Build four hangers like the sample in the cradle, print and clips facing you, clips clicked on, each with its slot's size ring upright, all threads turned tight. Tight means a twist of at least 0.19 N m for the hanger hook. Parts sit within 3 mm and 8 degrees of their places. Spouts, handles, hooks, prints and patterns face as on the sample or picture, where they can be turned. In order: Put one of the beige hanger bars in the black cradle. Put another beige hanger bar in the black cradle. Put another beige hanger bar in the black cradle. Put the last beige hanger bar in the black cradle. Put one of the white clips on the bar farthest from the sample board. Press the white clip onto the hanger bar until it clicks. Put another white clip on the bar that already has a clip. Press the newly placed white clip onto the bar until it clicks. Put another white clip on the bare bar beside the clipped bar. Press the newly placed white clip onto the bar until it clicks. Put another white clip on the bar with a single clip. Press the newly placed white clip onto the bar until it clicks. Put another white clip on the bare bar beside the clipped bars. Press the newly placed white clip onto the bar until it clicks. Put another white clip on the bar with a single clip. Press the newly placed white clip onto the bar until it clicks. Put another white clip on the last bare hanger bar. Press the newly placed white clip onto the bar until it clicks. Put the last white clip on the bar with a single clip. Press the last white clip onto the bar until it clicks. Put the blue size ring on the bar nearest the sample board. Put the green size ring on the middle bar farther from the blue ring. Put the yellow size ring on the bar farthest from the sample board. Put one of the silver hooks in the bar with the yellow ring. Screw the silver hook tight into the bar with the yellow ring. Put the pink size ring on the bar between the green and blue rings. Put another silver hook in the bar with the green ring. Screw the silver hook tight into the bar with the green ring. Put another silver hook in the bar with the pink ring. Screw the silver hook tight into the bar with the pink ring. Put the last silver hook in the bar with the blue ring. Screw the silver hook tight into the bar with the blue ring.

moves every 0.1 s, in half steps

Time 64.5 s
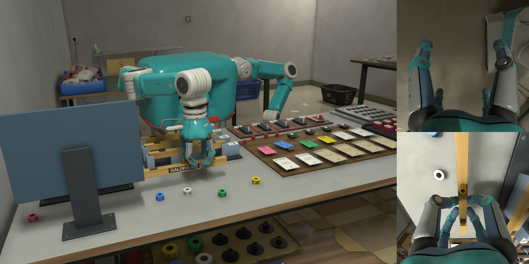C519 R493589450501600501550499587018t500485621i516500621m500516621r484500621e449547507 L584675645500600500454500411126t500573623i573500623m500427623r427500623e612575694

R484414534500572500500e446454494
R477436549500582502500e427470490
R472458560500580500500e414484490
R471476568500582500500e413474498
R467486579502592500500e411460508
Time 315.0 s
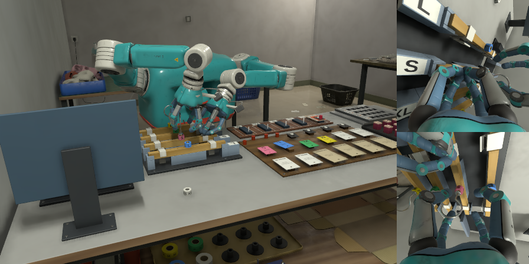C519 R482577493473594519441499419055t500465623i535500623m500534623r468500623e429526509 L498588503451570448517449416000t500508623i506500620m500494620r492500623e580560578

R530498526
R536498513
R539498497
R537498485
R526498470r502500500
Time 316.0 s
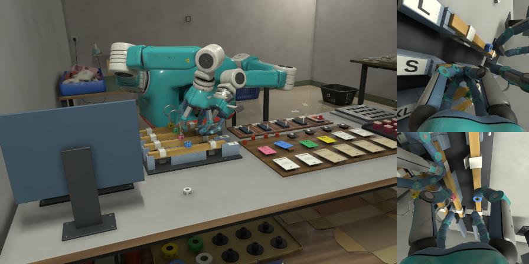C519 R489577487473594519441499419055t500465623i535500623m500534623r468500623e438528509 L498588503451570448517449416000t500508623i506500620m500494620r492500623e580560578

R459500511e455488500
R467500524r498500500
R481500535r496500501
R497500540r494500501
R515500537r494500501
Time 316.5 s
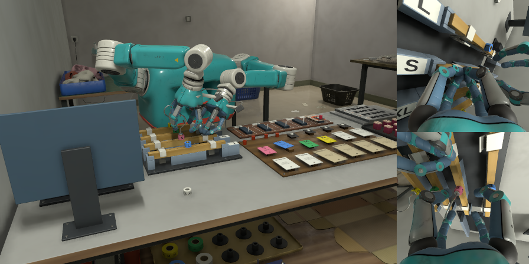C519 R482577493473594519441499419055t500465623i535500623m500534623r470500623e429526509 L498588504451570448516449416000t500508623i506500620m500494620r492500623e580560578

R529498528r494500501
R538498513r494500501
R541496500r495500500
R537496485
R532496471r501500499
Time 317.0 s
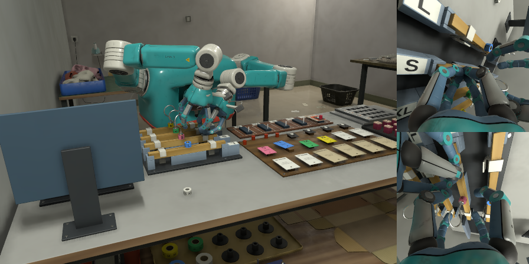C519 R490577495472594519442499419055t500465623i535500623m500534623r459500624e436527509 L498588504451570448517449416000t500508623i506500620m500494620r492500623e580560578

R515496462r505500499
R501496462r509500499
R487496469r511500499
R480492478t500505500i496500500m500496500r501500499
R484470489t500513500i488500500m500488500r497500500e495478507 Lm500499500
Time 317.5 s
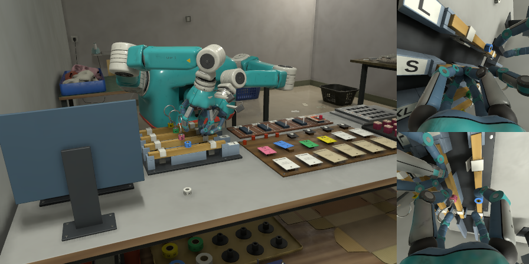C519 R490577488473594519441499419054t500467623i535500623m500534623r464500623e439528509 L498588504451570448516449416000t500508623i506500620m500494620r492500623e580560578

R494450499502492500500t500513500i488500500m500488500e505462517 L498520500
R497456507505458495500t500506500i488500500m500492500e503456519 L500508500
R492480509510420492500t500504500i494500500m500494500r498500500e488472512 L500492502
R488492510514402490500t500503499i497500499m500497499r504500499e479486504 L505476507
R487494514514400490500t500508497i492500496m500491496r512500498e474494499 L514462515
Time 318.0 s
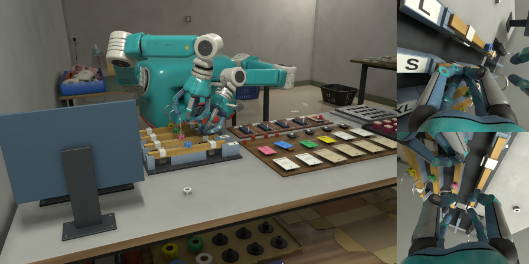C519 R488570489470595512485507401028t500479623i521500623m500521623r459500623e437520512 L498586504451571449516450415002t500508623i508500621m500492621r492500623e580558578

R487492516514398488500t500501500i499500500m500499500r507500500 L523466527
R487492514514400488500r511500501 L526482533
R487494514514398490500r511500501 L525492529i498500499e533492518
R487494514514398490500r512500500 L519494520
R487494514514400490500t500502499i496500499m500496499r503500499
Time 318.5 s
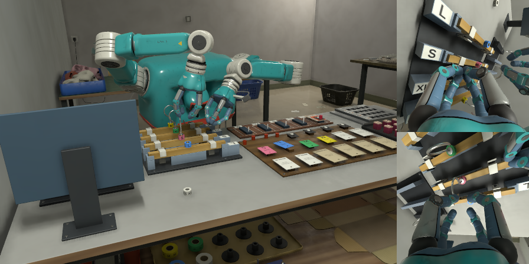C519 R485568492475597498565516426026t500481623i520500623m500520623r473500624e427521511 L504582510451571449516450415002t500508623i508500621m500492621r492500623e588555582

R487494514514400488500t500499500i501500500m500499500r506500500e460506499 Lm500502499
R488494512514398488500t500499500i501500500m500501500r504500500e457506500
R485492514514398490500e457510500 L500498502
R485494514514398490500e462514499
R488494512514400490500 Lm500503499
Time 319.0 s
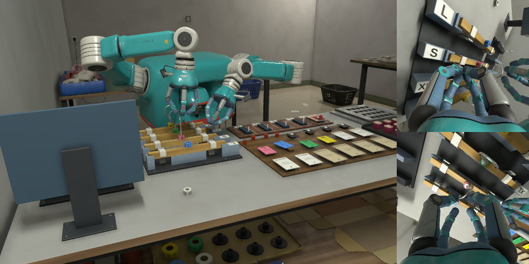C519 R482567495490599494598510519026t500480623i520500623m500520623r480500623e416523511 L505582511451571449516450415002t500508623i508500621m500492621r492500623e588555582

R488492512514400490500
R488494512514404490500
R491496506507440493500
hold
R500496502500496500500
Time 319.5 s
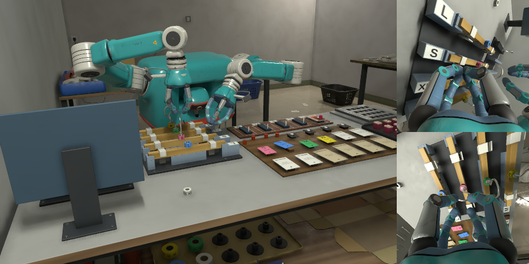C519 R480566497499600500567501574027t500480623i520500623m500520623r480500623e410527510 L505582511451571449516450415002t500508623i508500621m500492621r492500623e588555582

hold
Lm500503499
R500502502500500500500
R500528502500490500500
R500552502500486500500t500504500i496500500m500496500r504500500e493518495
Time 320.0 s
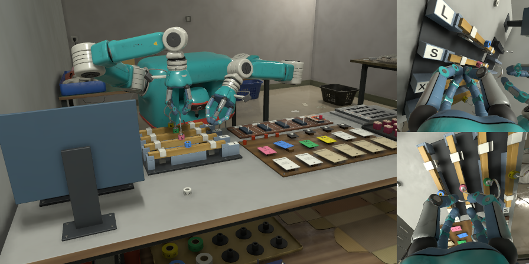C519 R480569497499600500564500577027t500480623i520500623m500520623r480500623e410528510 L505582511451571449516450415002t500508623i508500621m500492622r492500623e588555582

R498544502500514500500t500505500i495500500m500495500r505500500e494512497
R498522502500548500500t500505500i495500500m500495500r505500500e496500501 Li497500499
R500506502500578500500t500502499i497500499m500497499r503500499
R500500502498598500500t500506497i490500495m500490495r510500495
R500498502498606500500t500502499i496500498m500496498r504500498
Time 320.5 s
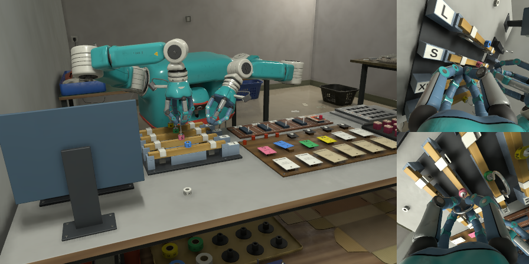C519 R480576497499600500593501537013t500487622i514500622m500513622r487500622e409529510 L505582511451571449516450415002t500508623i508500621m500492622r492500623e588555582

R500496502498608500500t500506498i491500496m500492496r509500496e499490504
R500496502500608498500t500509496i486500493m500488494r514500493
R498496502500606498500t500509495i485500492m500487493r515500492e499486506
R498496502500590500500t500494503i506500503m500507504r494500503
R500496502500572500500i506500504
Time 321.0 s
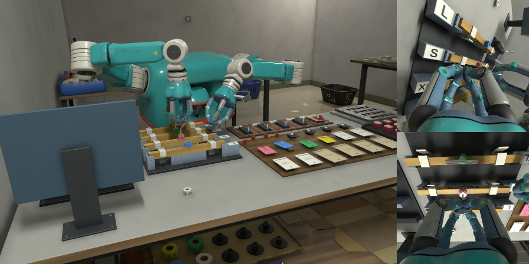C519 R480576497499600500585501447002t500492620i508500620m500507619r492500620e409526511 L505582511451571449516450415002t500508623i507500621m500492622r492500623e588555582

R500498502500562500500m500507504 Lm500504499
R500498500498556500500i504500502r496500502
R500498502498534500500
Ri504500501r496500502
hold
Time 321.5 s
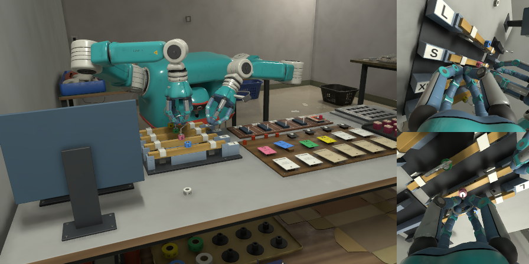C519 R480576497499600500559500419014t500486623i512500623m500513623r488500623e409525511 L505582511451571449516450415002t500508623i508500622m500493622r492500623e588555582

Ri504500501
hold
R498498500500506500500i504500502r496500501
R498498500500510500500i505500502
hold
R500496502r496500502
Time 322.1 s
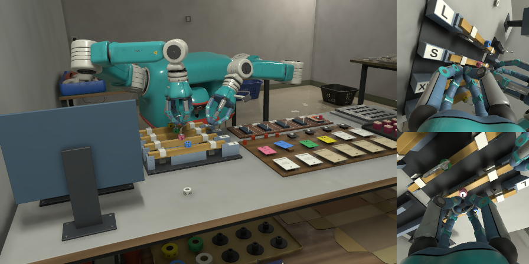C519 R480576497499600500556500417014t500486623i513500623m500513623r487500623e409525511 L505582511451571449516450415002t500508623i508500622m500493622r492500623e588555582

hold
R500498502 Lt500496499
R500498502500502500500
R500498502500506500500e504492503
R500498502500510500500
R500498502500508500500
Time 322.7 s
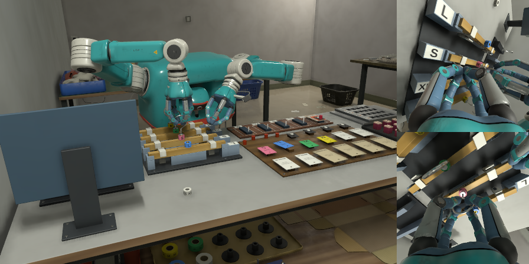C519 R480576497499600500552500415014t500486623i514500623m500513623r486500624e409524512 L505582511451571449516450415001t500507624i508500622m500493622r492500623e588555582

Li496500499m500504498
hold
Rr498500500
hold
R500498502500506500500
R500496502500510500500
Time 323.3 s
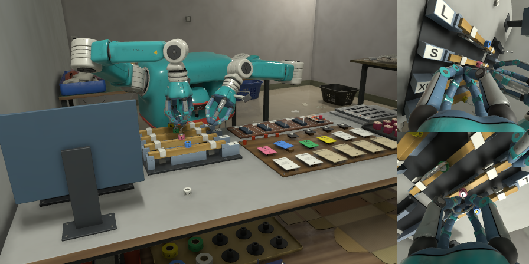C519 R480576497499600500550500413014t500486623i514500623m500513623r486500623e409524512 L505582511451571449516450415001t500507624i507500622m500493622r492500623e588555582

R500496502500508500500r497500501
hold
hold
R500498502500512500500
R500498502500522500500
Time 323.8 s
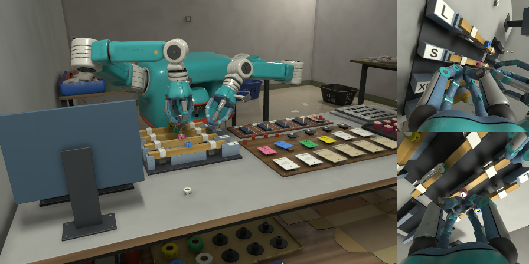C519 R480576497499600500542501409014t500486623i514500623m500513623r486500623e409524512 L505582511451571449516450415001t500507624i507500622m500493622r492500623e588555582

R500498502498516500500
hold
Rr498500502
R498496500
R498496500500502500500
R500498502500512500500r498500501
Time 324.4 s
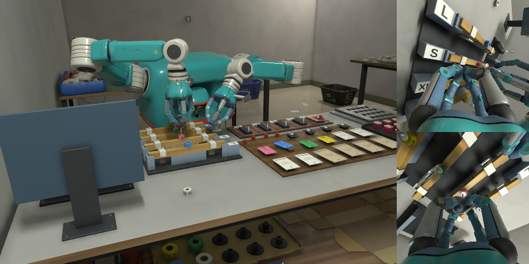C519 R480576497499600500537500407014t500486623i514500623m500513623r486500624e409524512 L505582511451571449516450415001t500507624i507500622m500493622r492500623e588555582

R500498502500520500500
R500498502500516500500
Rr498500500
Ri503500501
Rr497500500
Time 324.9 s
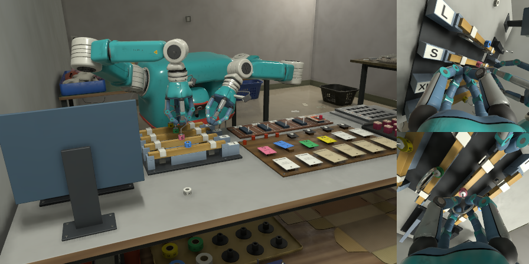C519 R480576497499600500528500404014t500486623i514500623m500513623r487500623e409523512 L505582511451571449516450415001t500507624i507500622m500493622r492500623e588555582

R500498502500502500500
R500498502500512500500i502500501
R500496502500520500500
R500496502500516500500
hold
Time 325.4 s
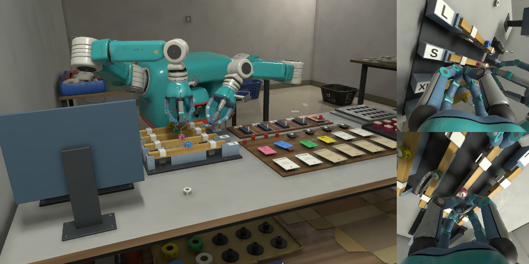C519 R480576497499600500517500402014t500486623i514500623m500513623r486500623e409523512 L505582511451571449516450415001t500507624i507500622m500493622r492500623e588555582

Rr498500501
hold
R498498502500502500500
R498498502500512500500
R500498502500520500500
R500498500500516500500
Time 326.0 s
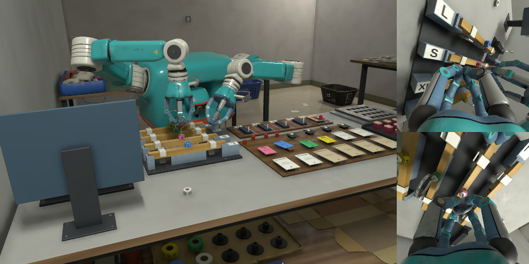C519 R480576497499600500508500400014t500486623i514500623m500513623r486500623e409523512 L505582511451571449516450415001t500507624i507500622m500493622r492500623e588555582

hold
hold
hold
R500496502498534500500
R500496502498560500500e499488506
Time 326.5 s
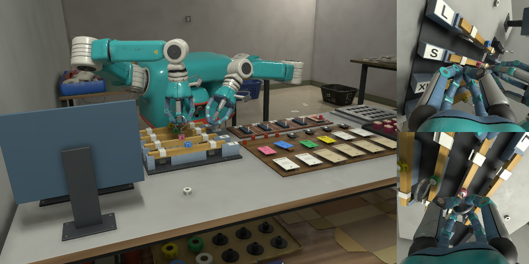C519 R480576497499600500491499400014t500486623i514500623m500513623r486500623e409523512 L505582511451571449516450415001t500507624i507500622m500493622r492500623e588555582

R498498502500546500500
R500498502500518500500r499500501
hold
hold
R498496502500512500500i502500500
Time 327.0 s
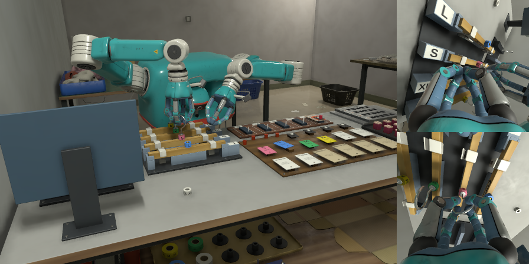C519 R480576497499600500477500403014t500486623i514500623m500513623r486500623e409522513 L505582511451571449516450415001t500507624i507500622m500493622r492500623e588555582

R498496502500522500500
hold
R500498502i501500501r498500501
R500498502500502500500
hold
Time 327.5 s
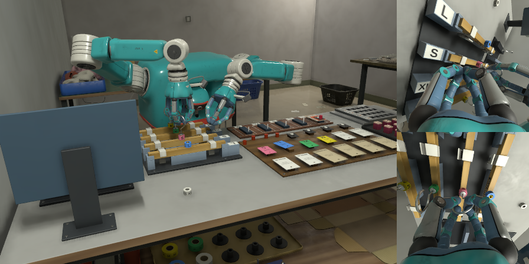C519 R480576497499600500467500405014t500486623i514500623m500513623r486500624e409521513 L505582511451571449516450415001t500507624i507500622m500493622r492500623e588555582

hold
R500498502498512500500
R500498502498520500500
R498496502500516498500
Rr498500500
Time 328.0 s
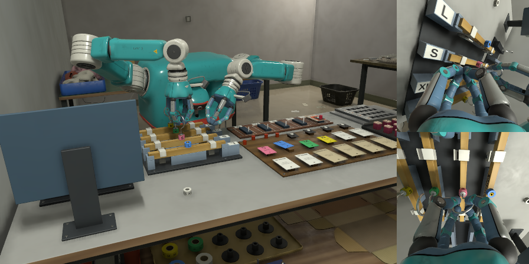C519 R480576497499600500458500409014t500486623i514500623m500513623r486500624e409521513 L505582511451571449516450415001t500507624i507500622m500493622r492500623e588555582

R500498500500502500500
hold
hold
R498496502500520500500
R498496502500538500500
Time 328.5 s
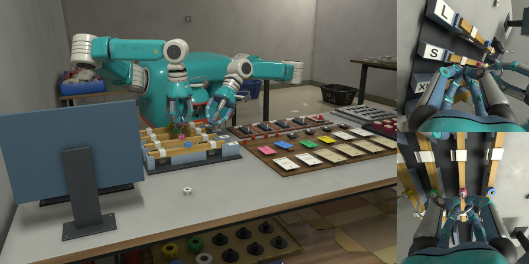C519 R480576497499600500449499414014t500486623i514500623m500513623r486500623e409521513 L505582511451571449516450415001t500507624i507500622m500493622r492500623e588555582

R500498502500532500500
Ri501500500r499500501
hold
Ri502500500
R500496502498504500500
R500496502498532500500e501490504
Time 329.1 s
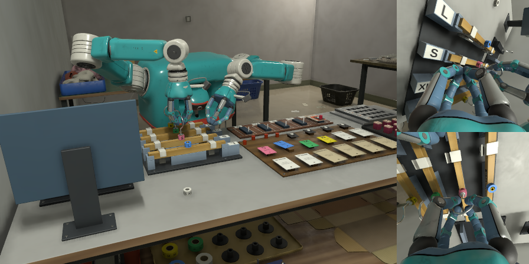C519 R480576497499600500440499420014t500486623i513500623m500513623r486500624e409521513 L505582511451571449516450415001t500507624i507500622m500493622r492500623e588555582

R500498502500558500500
R500498502500546500500r499500500
hold
Ri502500501
Rr499500500
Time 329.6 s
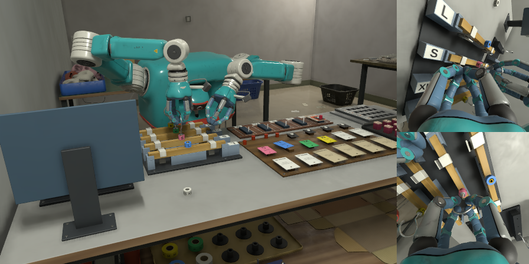C519 R480576497499600500420499440014t500486623i514500623m500513623r486500623e410519514 L505582511451571449516450415001t500507624i507500622m500493622r492500623e588555582

R498496502500506500500
R498496502500534500500
R500498502500558500500r499500500
R500498500498544500500
Ri501500501
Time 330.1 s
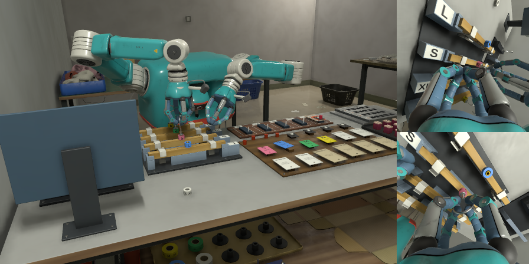C519 R480576497499600500406499465014t500486623i514500623m500513623r487500623e410519514 L505582511451571449516450415001t500507624i507500622m500493622r492500623e588555582

R500496502500502500500r499500501
hold
R500498502500496500500t500496500i505500500m500505500r494500501
R500498502500472500500t500494500i508500500m500506500r491500500
R500496502500450500500i508500500r491500500e498502500
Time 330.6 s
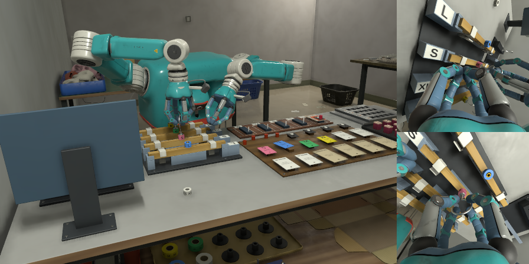C519 R480576497499600500412499453022t500482623i519500623m500517623r481500623e410519514 L505582511451571449516450415001t500507624i507500622m500493622r492500623e588555582

R498494502500452500500i505500500r495500500
R498486502500468500500i500500499r499500500
R500462502500482500500i498500500r502500500
R500440502500486500500
R500452502500456500500i499500500
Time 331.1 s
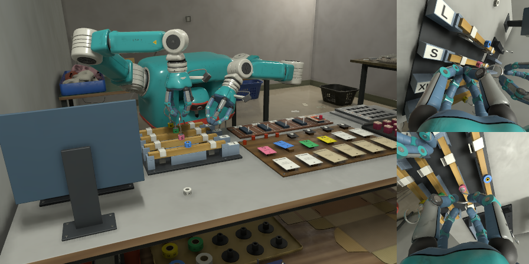C519 R480567497499600500427499431026t500480623i520500623m500519623r480500623e410517515 L505582511451571449516450415001t500507624i507500622m500493622r492500623e588555582

R500480502500420500500
R498496500502404500500e499508496
R500498502502400500500
R500496502500398500500
R500498502500400500500
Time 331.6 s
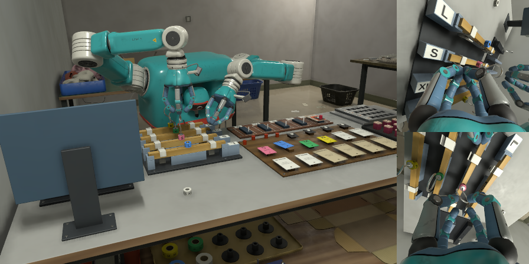C519 R480566497499600500508500400026t500480623i520500623m500519623r480500623e410520514 L505582511451571449516450415001t500507624i507500622m500493622r492500623e588555582

R498498502500400500500e499510496
R500498502500400500500
R500496502500398500500
R500498502502400500500
R500498502502400500500e501508496
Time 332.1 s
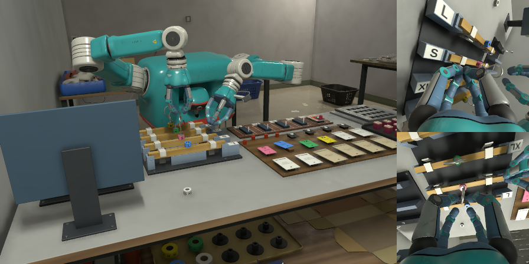C519 R480567497500600500579500439026t500480623i520500623m500519623r480500623e410523512 L505582511451571449516450415001t500507624i507500622m500493622r492500623e588555582

R500496502500400500500
R500496502500400500500
R498498502500398500500
R500498502500398500500
R500502502500404500500e501510496
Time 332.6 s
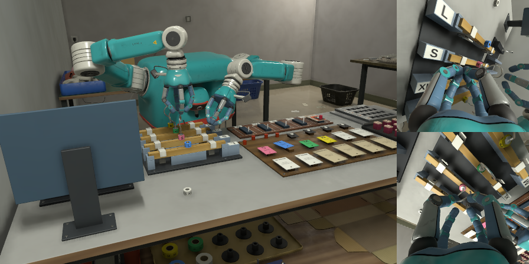C519 R480567497500600500594500535026t500480623i520500623m500519623r480500623e410527511 L505582511451571449516450415001t500507624i507500622m500493622r492500623e588555582

R500528502500424500500
R498550502500452500500t500504500i496500500m500496500r504500500
R498542502500482500500t500505500i495500500m500495500r505500500
R500518502500508500500t500505500i495500500m500495500r505500500
R500504502498524500500t500502499i496500498m500496498r504500498
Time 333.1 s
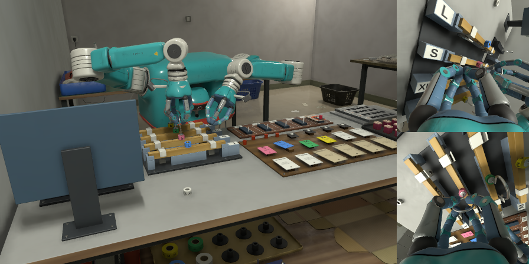C519 R480575497499600501583500556016t500485623i515500623m500515623r485500623e409531509 L505582511451571449516450415001t500507624i507500622m500493622r492500623e588555582

R500500502498530500500t500507497i490500495m500490495r510500495
R500498500500532500500t500502499i496500498m500496498r504500498
R500498502500536500500t500506497i492500496m500491496r508500496
R500498502500554500500t500508495i488500493m500488493r512500493
R498498502500566500500t500509495i487500492m500487492r513500492e499488504
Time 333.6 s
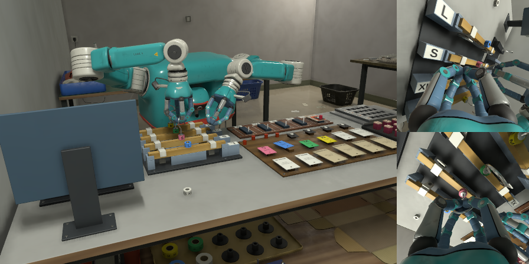C519 R480576497499600500598501520001t500492619i507500619m500506619r493500619e409530509 L505582511451571449516450415001t500507624i507500622m500493622r492500623e588555582

R500496502500546500500t500504498i492500496m500492496r508500496
Rt500496502i502500502m500502502r498500502
Rt500493504i507500504m500507504r493500504
Rt500495503
R500498502500506500500m500505502r495500503
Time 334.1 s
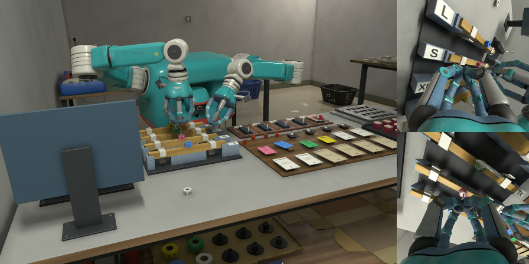C519 R480576497499600500600501506012t500487623i512500622m500512622r487500622e409529510 L505582511451571449516450415001t500507624i507500622m500493622r492500623e588555582

R498498502498532500500i503500502r498500501
R500498502498556500500i503500502
R500496502500544500500
R500498502500518500500
R500498502500504500500
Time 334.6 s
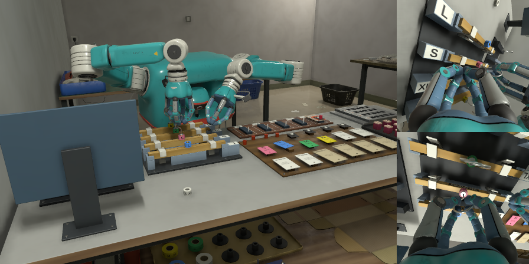C519 R480576497499600500597501477014t500486623i514500623m500514623r486500623e409528510 L505582511451571449516450415001t500507624i507500622m500493622r492500623e588555582

hold
R500498502500502500500
R500498502500512500500
R500498502500520500500
R500496502500514500500
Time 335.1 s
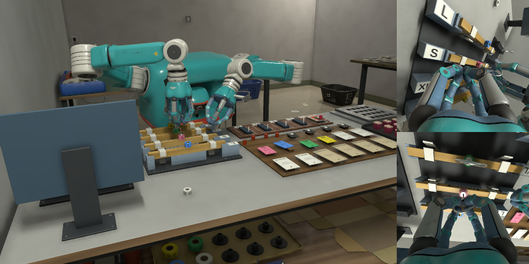C519 R480576497499600500595501468014t500486623i513500623m500514623r486500623e409528510 L505582511451571449516450415001t500507624i507500622m500493622r492500623e588555582

R500498500500506500500
R500498500
Ri503500500
R500498502498502500500r500500501
R500498502498512500500
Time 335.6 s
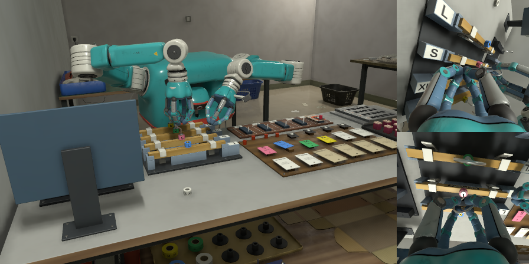C519 R480576497499600500594500465014t500486623i514500623m500514623r486500623e409528510 L505582511451571449516450415001t500507624i507500622m500493622r492500623e588555582

R500496502500520500500
R500496502500516500500
Ri502500501
hold
Rr500500499
R500498502500502500500i502500501
R500498502500512500500i502500502
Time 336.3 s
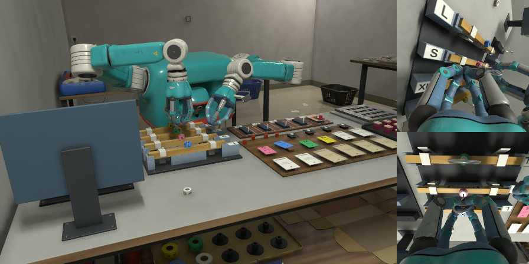C519 R480576497499600500590500457014t500486623i514500623m500514623r486500623e409528510 L505582511451571449516450415001t500507624i507500622m500493622r492500623e588555582

R500498502500520500500
R500496502500516500500
hold
R500498502
hold
R500498502500502500500r501500500
